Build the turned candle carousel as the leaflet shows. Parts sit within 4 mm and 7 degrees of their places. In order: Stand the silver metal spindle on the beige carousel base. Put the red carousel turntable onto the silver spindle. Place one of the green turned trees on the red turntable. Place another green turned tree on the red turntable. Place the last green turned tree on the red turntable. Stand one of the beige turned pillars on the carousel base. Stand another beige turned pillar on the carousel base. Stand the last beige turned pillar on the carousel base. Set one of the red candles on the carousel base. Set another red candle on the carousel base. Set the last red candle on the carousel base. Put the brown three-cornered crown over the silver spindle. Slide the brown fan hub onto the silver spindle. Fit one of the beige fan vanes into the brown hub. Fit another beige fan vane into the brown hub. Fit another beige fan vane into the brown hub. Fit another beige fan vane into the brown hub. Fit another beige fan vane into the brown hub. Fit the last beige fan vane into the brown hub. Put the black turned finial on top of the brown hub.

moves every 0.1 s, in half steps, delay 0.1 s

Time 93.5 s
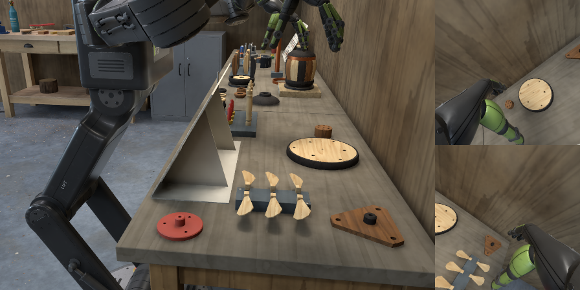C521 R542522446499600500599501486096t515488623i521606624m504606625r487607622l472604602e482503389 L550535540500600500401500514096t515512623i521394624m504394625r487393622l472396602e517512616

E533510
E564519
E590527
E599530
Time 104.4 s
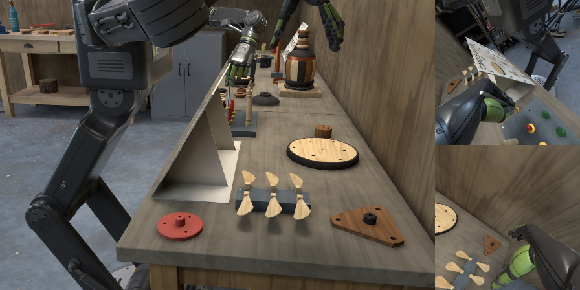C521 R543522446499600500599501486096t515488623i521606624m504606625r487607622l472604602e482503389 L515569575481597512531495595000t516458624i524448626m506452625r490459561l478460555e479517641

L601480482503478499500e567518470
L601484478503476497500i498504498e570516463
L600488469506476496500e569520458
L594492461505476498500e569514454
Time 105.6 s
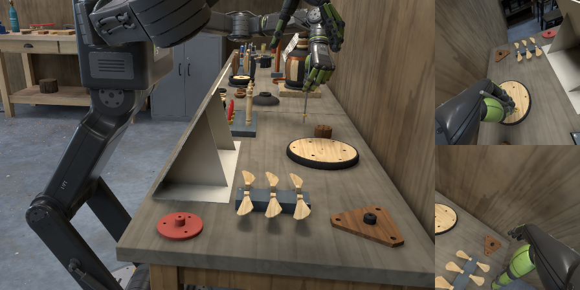C521 R543522446499600500599501486096t515488623i521606624m504606625r487607622l472604602e482503389 L573567542476597509479486597000t516458624i524450625m506452625r490459561l478460555e521526609

L540526421503484497500e535502430
L530530438503488497500e524502443
L518532460501490498500
L508530477501494498500
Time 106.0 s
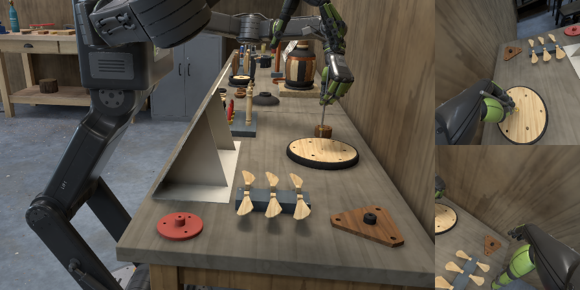C521 R543522446499600500599501486096t515488623i521606624m504606625r487607622l472604602e482503389 L581573526476597508469484594000t516457624i524450625m506452625r490459561l478460555e529527594

L503518492
L500504500
hold
hold
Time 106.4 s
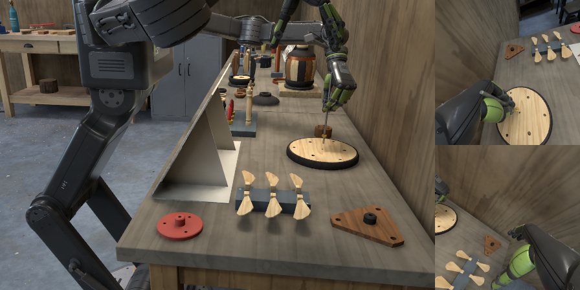C521 R543522446499600500599501486096t515488623i521606624m504606625r487607622l472604602e482503389 L582577524476597508467484593000t516457624i524450625m506452625r490459561l478460555e530529591

hold
hold
L497498503
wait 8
L499504504
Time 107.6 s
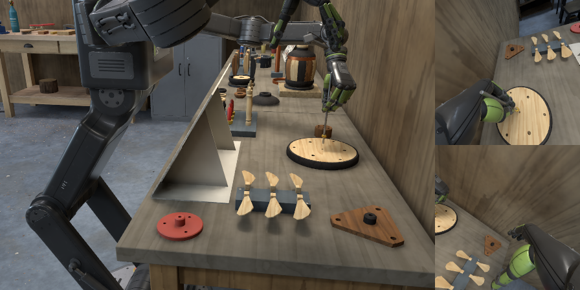C521 R543522446499600500599501486096t515488623i521606624m504606625r487607622l472604602e482503389 L582577525476597508467484593000t516457624i524450625m506452625r490459561l478460555e529529591

L500510506
L499512508
L498512506
L497510501
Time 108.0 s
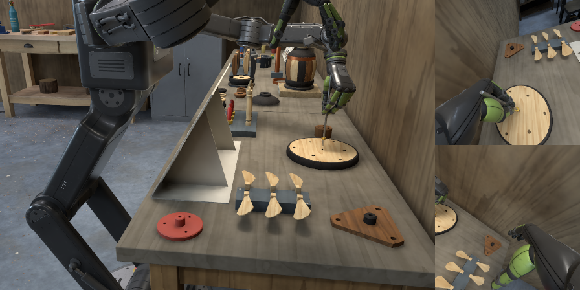C521 R543522446499600500599501486096t515488623i521606624m504606625r487607622l472604602e482503389 L583579526476597508467484593000t516457624i524450625m506452625r490459561l478460555e529530591

L498508499
L497508501
L497510501
L497512501
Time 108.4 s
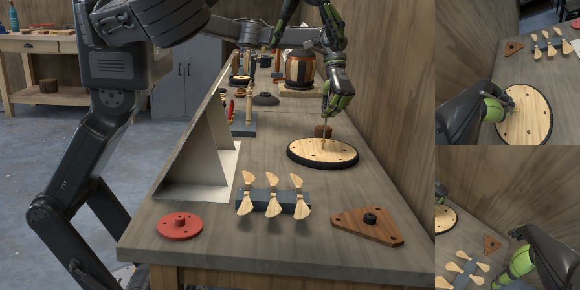C521 R543522446499600500599501486096t515488623i521606624m504606625r487607622l472604602e482503389 L583582526476597508467484593000t516457624i524450625m506452625r490459561l478460555e529531591

L497514501
L497516501
L497514501
L497506501
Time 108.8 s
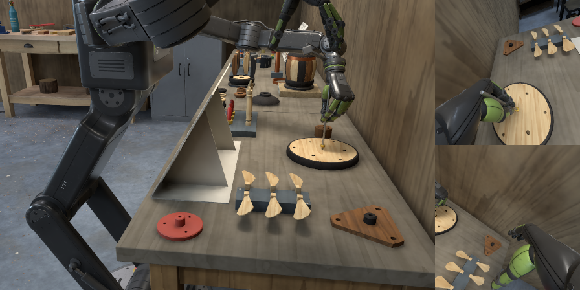C521 R543522446499600500599501486096t515488623i521606624m504606625r487607622l472604602e482503389 L583586526476597508467484593000t516457624i524450625m506452625r490459561l478460555e528533591

L497500501
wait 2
Lt499498499i499500500m500499500
Lt499506500i501493501m500492501r500500502l501500501
Lt499514501i501487501m500483501l500500502
Lt499517501i500485500m500485501r499500503l500500503
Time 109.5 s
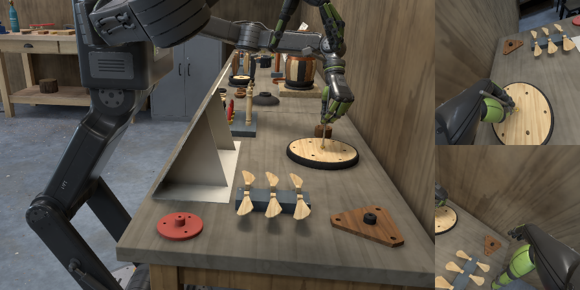C521 R543522446499600500599501486096t515488623i521606624m504606625r487607622l472604602e482503389 L582586526476597508467484593000t516458624i524448626m506451625r490459561l478460555e528534591

Lt500512500i499487499m500485500
Li498490499r500500502
Li499496500m500496500
Lt500501500i500499500r500501501l500501501
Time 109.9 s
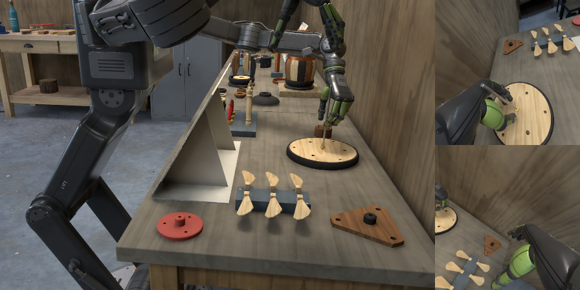C521 R543522446499600500599501486096t515488623i521606624m504606625r487607622l472604602e482503389 L583586526476597508467484593027t515474625i524432625m506432625r490459564l478460558e528534591

L503498503i500502500m500501500r500501501
L514496507l501501501
L526492511i500501500
L531492513
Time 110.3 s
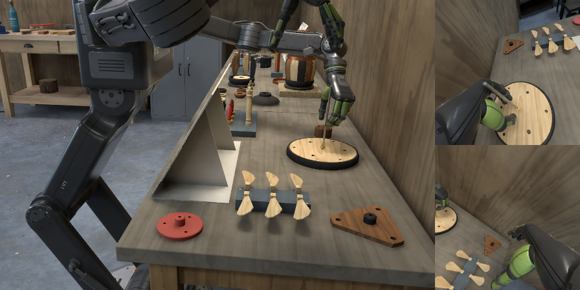C521 R543522446499600500599501486096t515488623i521606624m504606625r487607622l472604602e482503389 L584586526476597508467484593028t515475625i523432625m506431625r490460566l478461559e529533589

L526494511
hold
hold
hold
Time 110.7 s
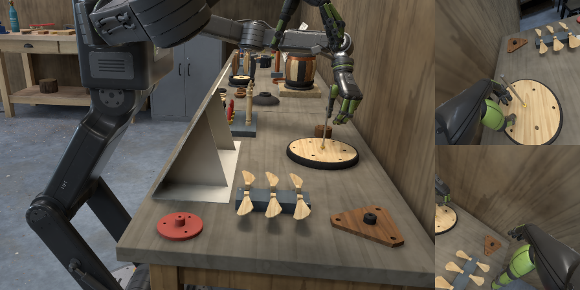C521 R543522446499600500599501486096t515488623i521606624m504606625r487607622l472604602e482503389 L590585528476597508467484593028t515475625i523432625m506431625r490460566l479461559e530532585

L497480503
L499460502
L499438502
L497422501e504462506
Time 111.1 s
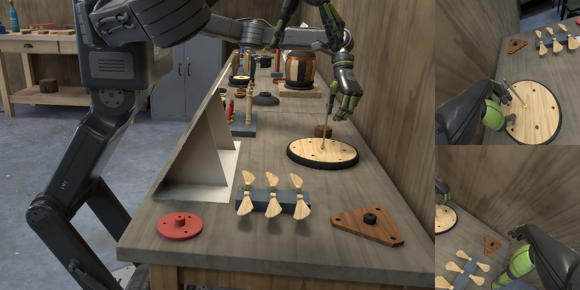C521 R543522446499600500599501486096t515488623i521606624m504606625r487607622l472604602e482503389 L590581528477597508467484593028t515475625i523432625m506431625r490460566l479461559e531530586

L496406501e508454503
L496402501e504450501
L491408507498500495500
L481424519495498490500
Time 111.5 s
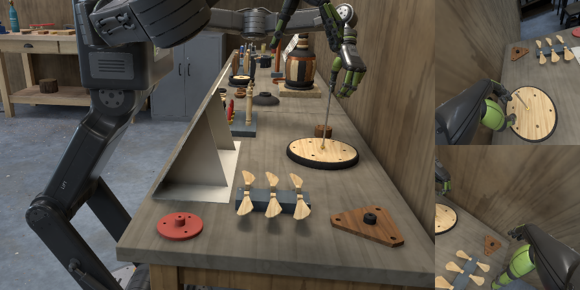C521 R543522446499600500599501486096t515488623i521606624m504606625r487607622l472604602e482503389 L589562528477597508467484593028t515475625i523432625m506431625r490460566l479461559e532521588

L463442540493498483500
L446462559493498478500
L440486562493498478500
L451506551494500481500
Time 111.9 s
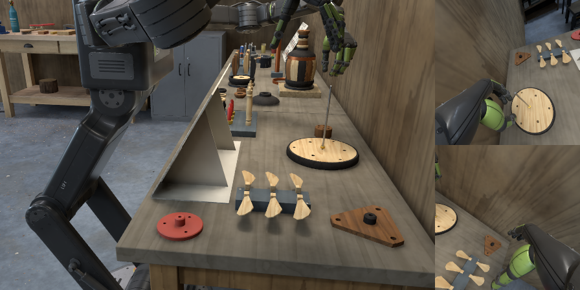C521 R543522446499600500599501486096t515488623i521606624m504606625r487607622l472604602e482503389 L583550536489599504464492593028t515475625i523432625m506431625r490460566l479461559e525519604

L467520535494500487500
L481522517496500492500
L492516506
hold
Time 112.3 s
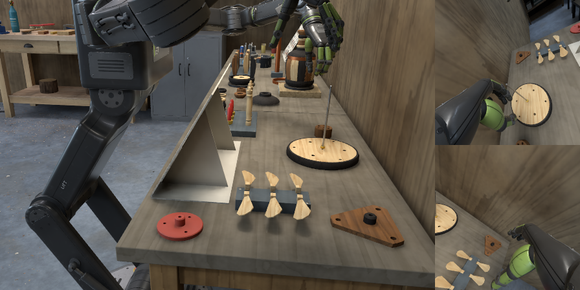C521 R542522446499600500599501486096t515488623i521606624m504606625r487607622l472604602e482503389 L575553544500600500463500593028t515475625i523432625m506431625r490460566l479461559e516522617

hold
hold
B500500499
B496500493
